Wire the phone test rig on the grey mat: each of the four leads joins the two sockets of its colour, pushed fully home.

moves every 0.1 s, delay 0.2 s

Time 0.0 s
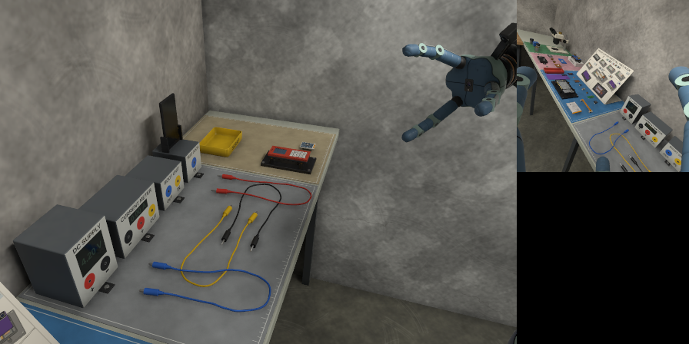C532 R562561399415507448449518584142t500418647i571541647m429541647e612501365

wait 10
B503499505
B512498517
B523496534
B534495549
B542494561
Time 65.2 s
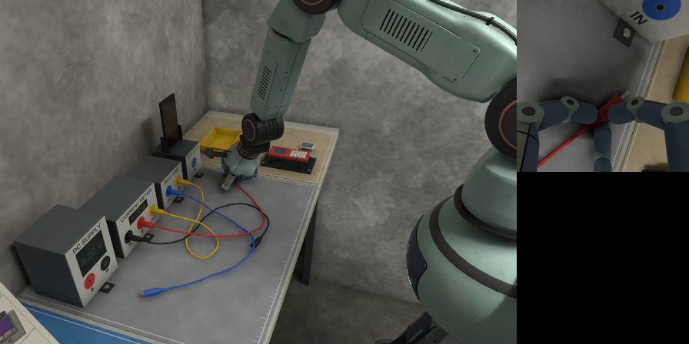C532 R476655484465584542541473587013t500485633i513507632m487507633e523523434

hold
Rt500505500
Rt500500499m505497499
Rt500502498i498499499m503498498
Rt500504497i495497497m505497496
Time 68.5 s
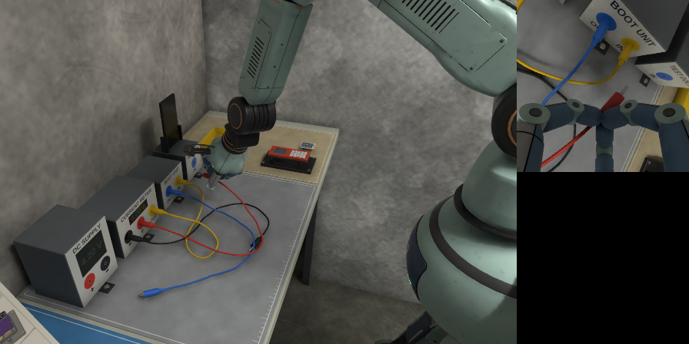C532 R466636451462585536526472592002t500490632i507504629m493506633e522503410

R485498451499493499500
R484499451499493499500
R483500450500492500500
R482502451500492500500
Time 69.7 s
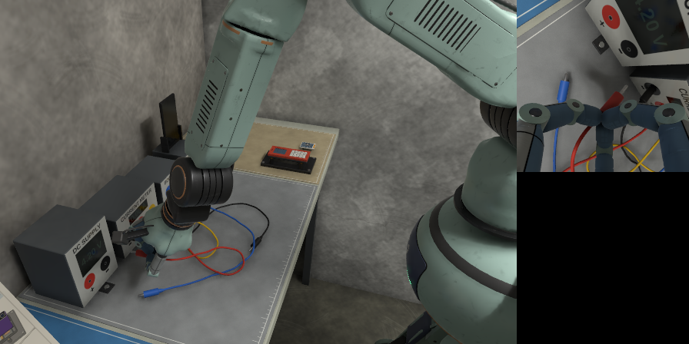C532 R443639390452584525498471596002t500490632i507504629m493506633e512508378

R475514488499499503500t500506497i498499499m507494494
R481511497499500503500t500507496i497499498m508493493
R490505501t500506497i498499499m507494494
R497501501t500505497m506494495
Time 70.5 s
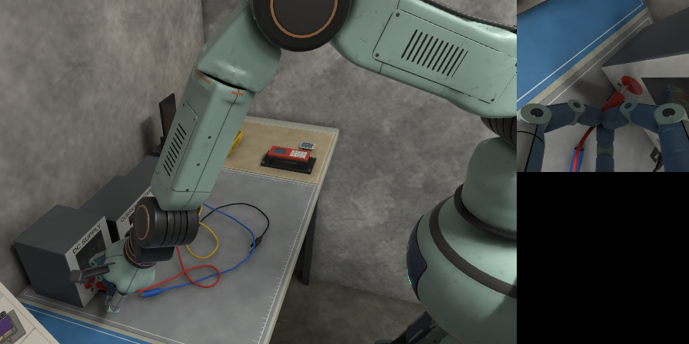C532 R428646379446581522496471596001t500491633i507504629m493507634e505520372

R499501503501504502500
R498502502
R497501501500501501500
R497500501
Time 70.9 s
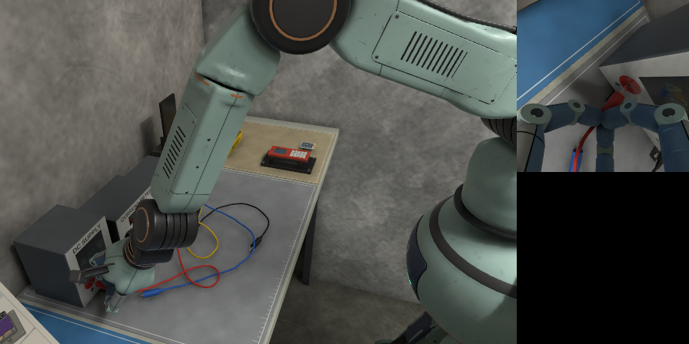C532 R428647380446580524499471596001t500491633i507504629m493507634e505521372

R497500502501500501500
R496500502502500503500
R496500501502500507500
R495500501503500510500t500506497m507493494
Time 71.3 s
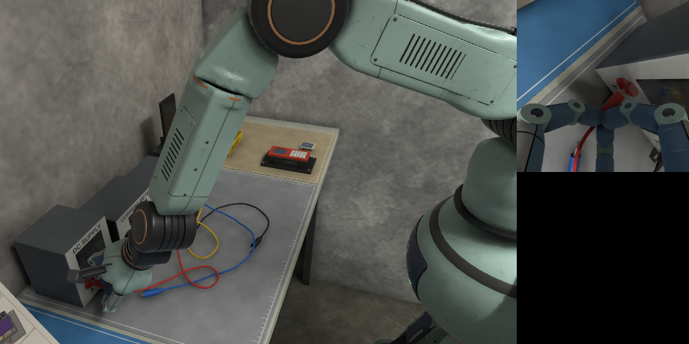C532 R426647381444579525501470595001t500491633i507504629m493507634e505522372

R494500502503500510500t500506496i497499498m508493493
R491499502502500507500t500507496i496498498m509492493
R491500503m509492492
R490500504
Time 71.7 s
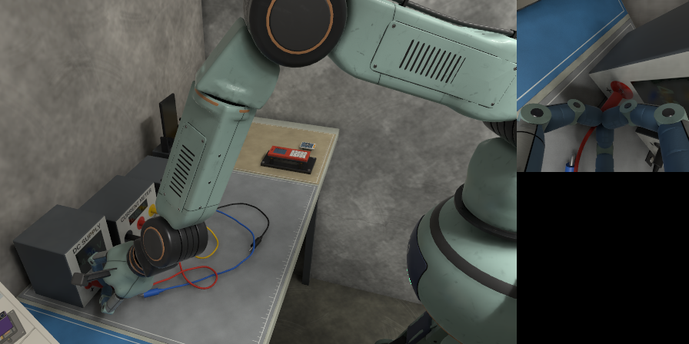C532 R425647381436571528504467594001t500491633i507504630m493507634e504524371

R488500505
hold
R493500503
R495500502
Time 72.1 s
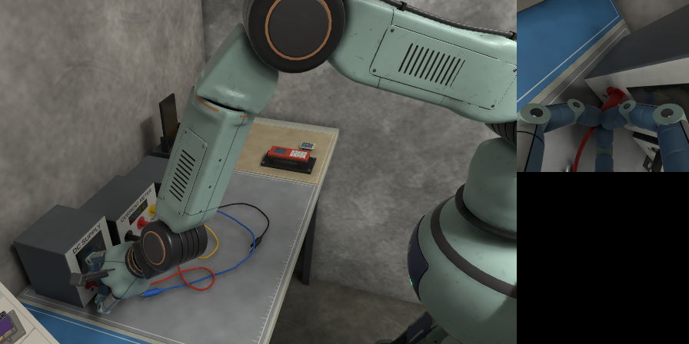C532 R423647382434570528505466594001t500491632i506503630m492507634e504526371

R498500501
hold
R498500501
hold
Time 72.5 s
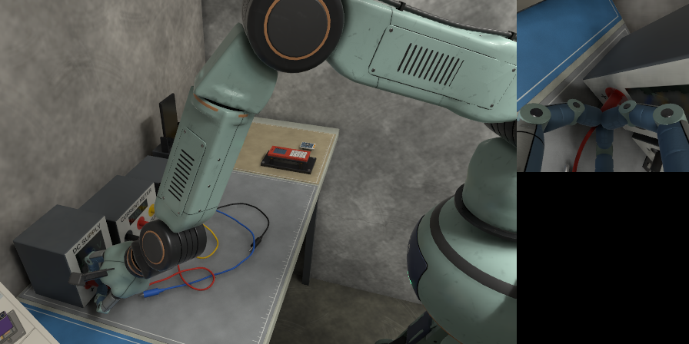C532 R423646382434570528505466594001t500491632i506503630m492507634e504525371

hold
R499500501t500505496i498499498m508493493
R502499500t500499498i503502500m502497496
R508494499t500493499i509505502m494501498
R516488498500499498500t500491500i510506503m491503499
R524485499501495496500t500491501m491504500
R528486501501492496500t500496501m495503501
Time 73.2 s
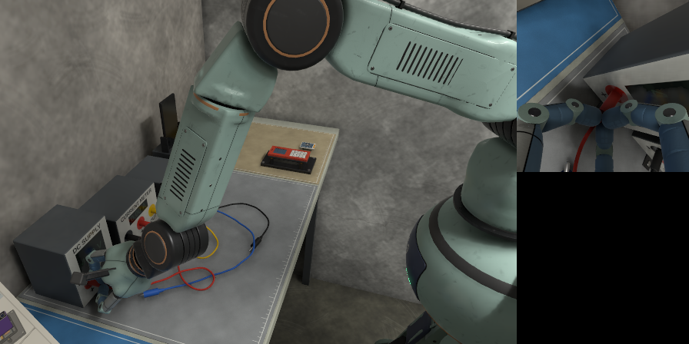C532 R425645381434570528505466594008t500487631i511506631m490506632e505522371

R525490504501488496500
R522494506500485495500
R520497507499484495500
R519498507499483495500
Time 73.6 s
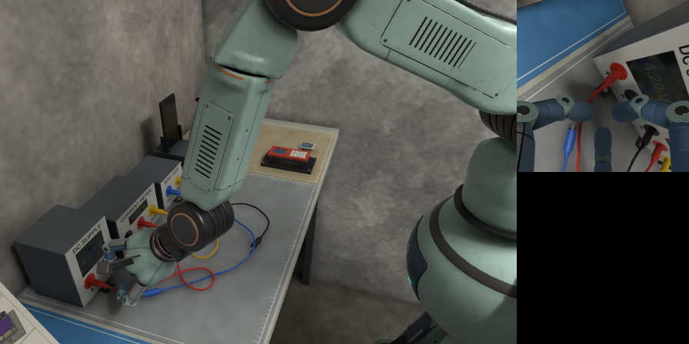C532 R436640382435573520489465593022t500481633i516509632m484510632e509512375

R518500507499483495500
R518501508499483495500
R518503509499483495500
R518505509500483494500
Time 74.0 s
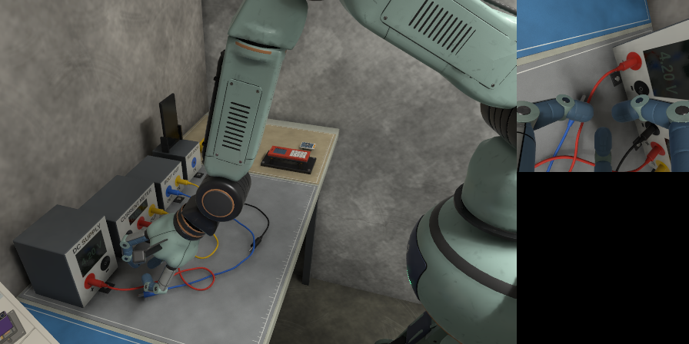C532 R444639384437578503464468587022t500481633i516509632m484510633e512508384

R517510509500484494500
R513512508500486494500
R507508504500492496500
R502502501
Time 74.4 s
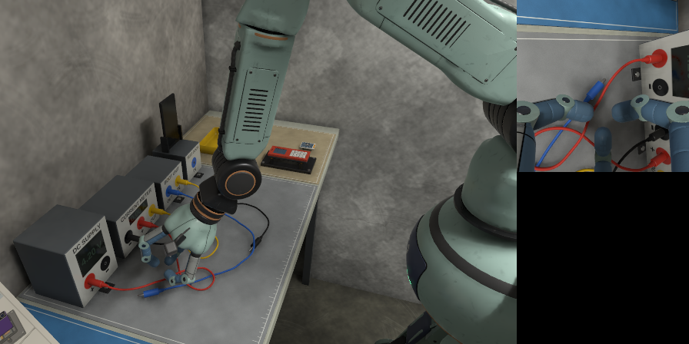C532 R452642388445583489442472576022t500481633i516509632m484510633e513508393

hold
hold
R496502491500499500500t500502499i499499499m501499499
R493504482500497500500t500504498i496498498m504497498
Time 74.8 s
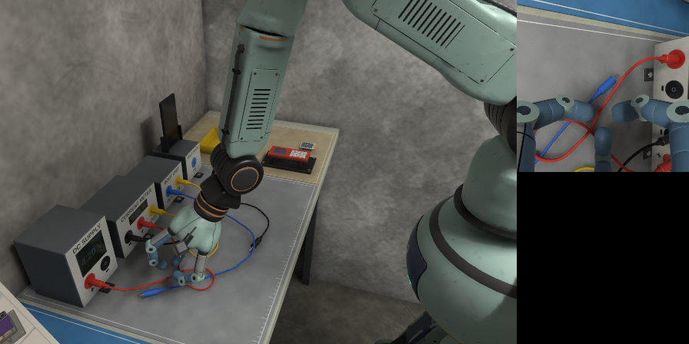C532 R453644388447584486438473573022t500481633i516509632m484510633e513508393

R492507477500497500500t500501500i499499500m501499500
R493509478500497500500t500502499i497498498m503498498
R495510484500497500500t500502501i499499501m502499501
R496509492500497500500t500501499i498499499m502499499
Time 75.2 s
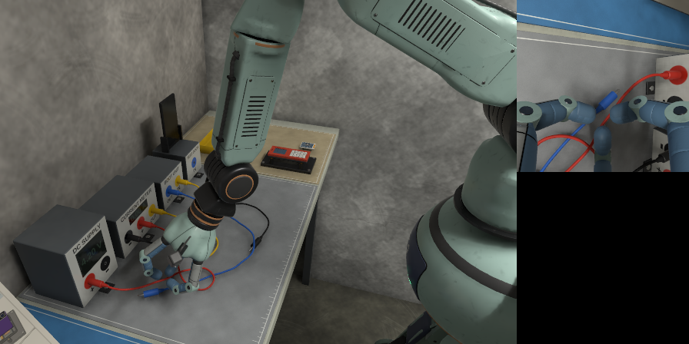C532 R451645382448584485436473572016t500484631i514508631m486508631e511510390

R497508501t500503499i496498498m505497498
R496507508t500501500i499500500m501500500
R496506512t500502500i497499499m503499499
R496506513t500499501i501500501m499500501
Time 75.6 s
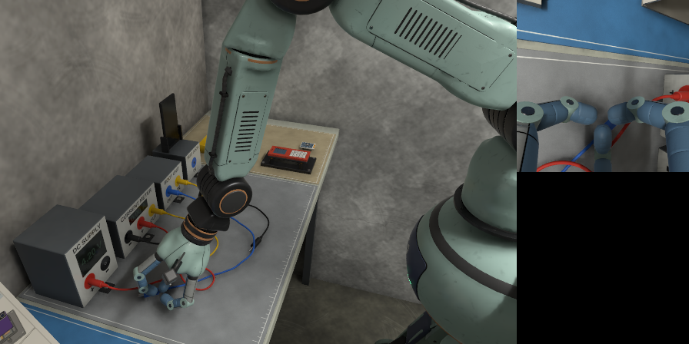C532 R449649378449584483433473569012t500485631i512507631m488507631e509514388

R496505512t500499501i502501502m498501502
R496505511
R498507508
R498508506
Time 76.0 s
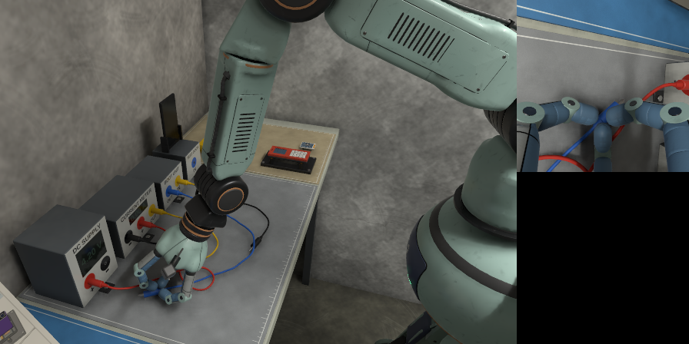C532 R447652383449584483433473569010t500486632i511506631m489506631e508517391

R499507503
R500506501
R500504500
Rm498500501
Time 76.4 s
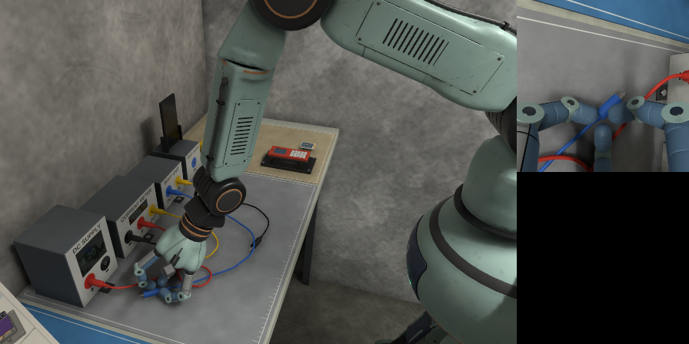C532 R446655386449584483433473569012t500486632i513507632m488507632e506520393

Ri499500501
hold
Rt500505501i500501501m503498501
Rt500505500
Rt500505500m504497500
Rt500499499m505497499
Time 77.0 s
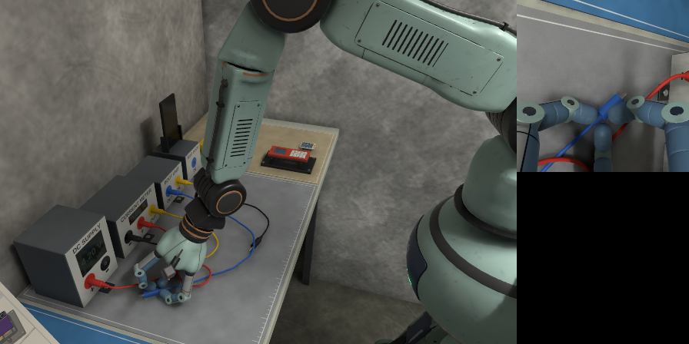C532 R446655386448584483433473569012t500486633i513507632m488507633e506520393

Rt500501499m501499499
Rt500503498i497498498m503498497
Rt500505498i495497498m505497496
hold
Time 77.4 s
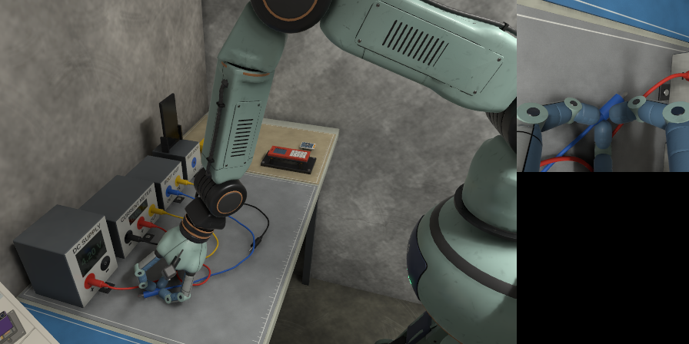C532 R446656386448584483433473569009t500488633i514508632m492505633e506520393

hold
hold
hold
hold
